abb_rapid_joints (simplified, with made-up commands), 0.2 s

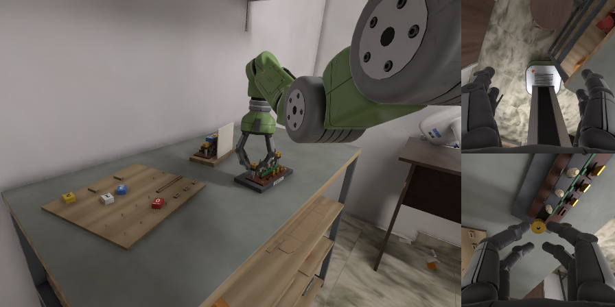R joints 71 -24 71 56 128 142 -124, 210 -532 74, 0 12 -99, -100 1 0, 24, tips 19 -20 147, 18 20 147, -18 14 145, -18 -14 145. L joints -18 -22 84 56 105 165 -148, 452 78 190, 0 0 -100, 0 -100 0, 126, tips 18 74 147, 18 -74 147, -18 -74 147, -18 74 147. Torso joints 805. Base. Camera 190 102 357, 13 -92 -37, -99 -16 6
T_ROB_R: MoveAbsJ [70.5,-23.8,71.0,56.2,127.5,141.5,-124.3], v10, fine, tool0;
T_ROB_R: g_MoveTo 24.1;
T_ROB_R: Set_thumb [19.1,-19.6,146.6];
T_ROB_R: Set_index [18.4,20.5,146.5];
T_ROB_R: Set_middle [-18.4,13.7,144.6];
T_ROB_R: Set_ring [-18.4,-14.4,144.6];
T_ROB_L: MoveAbsJ [-17.6,-21.7,84.4,55.6,104.7,165.0,-147.6], v10, fine, tool0;
T_ROB_L: g_MoveTo 126.1;
T_ROB_L: Set_thumb [18.4,74.0,146.6];
T_ROB_L: Set_index [18.4,-74.1,146.5];
T_ROB_L: Set_middle [-18.4,-74.1,146.5];
T_ROB_L: Set_ring [-18.4,74.1,146.5];
Set_torso [804.5];
Set_base [0.0,0.0,0.0];

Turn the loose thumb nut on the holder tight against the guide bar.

T_ROB_R: MoveAbsJ [69.5,-25.9,76.7,50.3,126.7,138.1,-149.7], v150, fine, tool0;
T_ROB_R: g_MoveTo 24.6;
T_ROB_R: Set_thumb [18.1,-20.6,146.6];
T_ROB_R: Set_index [18.4,19.8,146.8];
T_ROB_R: Set_middle [-18.4,19.7,146.6];
T_ROB_R: Set_ring [-18.4,-19.4,146.6];
T_ROB_L: MoveAbsJ [-17.6,-21.8,84.5,55.7,104.7,165.0,-147.6], v10, fine, tool0;
Set_base [0.0,0.1,0.0];
